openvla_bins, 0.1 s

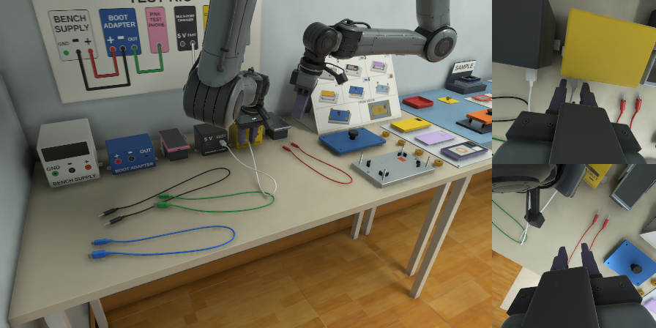R 154 -153 958, -18 81 56, 34 -49 81, 29. L 1 -79 1081, -12 70 70, 91 -20 36, 29. Base. Camera 543, 1 -85 -52

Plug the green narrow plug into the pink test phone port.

128 128 128 128 128 128 78 130 123 121 128 128 128 78 128 128 128
